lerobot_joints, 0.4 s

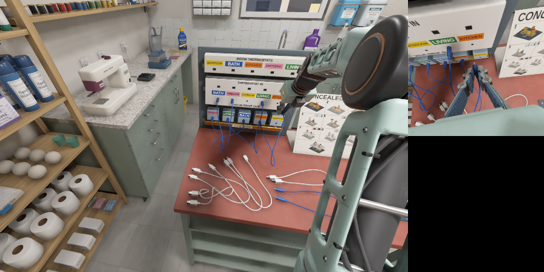R joints 9 26 0 87 9 35 -23, 699 -81 239, 55 0 -84, 12 -99 8, 13. Torso joints 370. Base. Camera 4 149 636, 76 13 -64, 17 -99 0
{"j1.pos": 9.2, "j2.pos": 25.5, "j3.pos": 0.3, "j4.pos": 86.7, "j5.pos": 8.5, "j6.pos": 35.3, "j7.pos": -23.1, "grip.pos": 9, "t1.pos": 369.6, "forward.pos": 0.0, "left.pos": 0.0, "turn_left.pos": 0.0}

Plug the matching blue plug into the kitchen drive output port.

{"j1.pos": 6.7, "j2.pos": 28.9, "j3.pos": -1.7, "j4.pos": 84.4, "j5.pos": 10.1, "j6.pos": 29.0, "j7.pos": -14.6, "grip.pos": 0, "t1.pos": 369.6, "forward.pos": 0.0, "left.pos": 0.0, "turn_left.pos": 0.0}
